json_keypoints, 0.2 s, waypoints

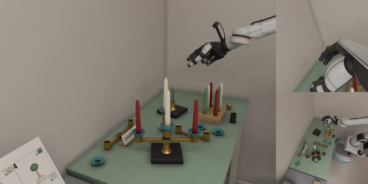R 673 67 309, 71 32 -63, 40 -92 -2, 71, tips 22 19 177, 33 113 178, 9 110 178, -15 57 94, -30 55 85. Base. Camera 144 1292 627, 55 -76 -34, -82 -58 -3
{"arm": {"points": [588.6, 28.2, 384.6, 655.0, 108.7, 309.7, 691.6, 25.1, 308.1], "thumb": [21.6, 18.6, 176.8], "index": [33.4, 112.5, 178.2], "middle": [8.7, 110.0, 178.0], "ring": [-14.5, 56.9, 93.8], "little": [-30.3, 55.5, 84.6]}, "base": [0.0, 0.0, 0.000]}

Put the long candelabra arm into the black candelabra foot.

{"arm": {"points": [619.9, 61.3, 359.9, 677.2, 137.7, 278.1, 714.3, 72.6, 277.6], "thumb": [21.6, 27.6, 176.8], "index": [33.4, 100.5, 178.2], "middle": [8.7, 105.0, 178.0], "ring": [-14.6, 57.0, 93.9], "little": [-29.8, 55.5, 84.3]}}
